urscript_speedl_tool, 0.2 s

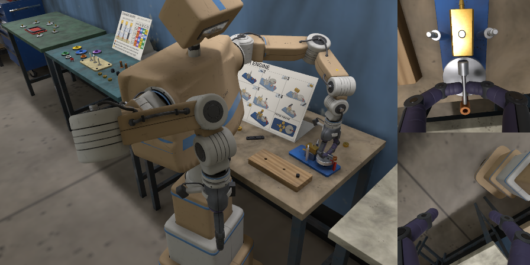R 4 637 557, 0 100 0, -3 0 100, 80, tips 0 -49 146, 0 48 147. L 452 871 1097, -1 100 0, 81 0 58, 2, tips 0 10 130, 0 -8 130. Base. Camera 1794, -4 55 83, 100 7 0

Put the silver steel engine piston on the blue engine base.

speedl(in_tool([-0.001, 0.006, -0.002, 0.00, 0.00, 0.00]), a=5) # right
rq_move(92) # right
set_thumb([0.000, 0.000, 0.000]) # right
set_index([0.000, 0.000, 0.000]) # right
speedl(in_tool([0.003, 0.001, 0.007, 0.01, 0.01, -0.02]), a=5) # left
rq_move(255) # left
set_thumb([0.000, 0.000, 0.000]) # left
set_index([0.000, 0.000, 0.000]) # left
set_base([0.000, 0.000, 0.00])
